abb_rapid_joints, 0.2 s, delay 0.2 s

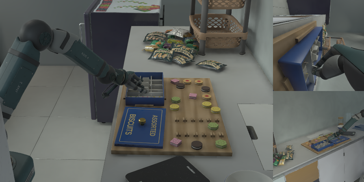R joints 37 32 102 -18 -55, 595 -434 67, 15 -74 -66, 99 7 15, 0, tips 15 40 124, 17 53 126, 6 44 65. Torso joints 535. Base. Camera -873 -536 783, 89 8 -44, 9 -100 -1
MoveAbsJ [37.5,32.3,102.1,-18.5,-55.3], vmax, fine, tool0;
g_MoveTo 0.0;
Set_thumb [15.5,40.1,124.3];
Set_index [16.6,53.1,125.9];
Set_middle [6.5,44.1,64.8];
Set_torso [535.1];
Set_base [0.0,0.0,0.0];

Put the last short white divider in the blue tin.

MoveAbsJ [37.5,33.0,102.4,-19.5,-55.3], vmax, fine, tool0;
g_MoveTo 0.5;
Set_thumb [17.9,48.6,121.5];
Set_index [17.8,44.8,123.0];
Set_middle [6.5,44.1,64.7];
Set_base [0.2,0.0,0.0];
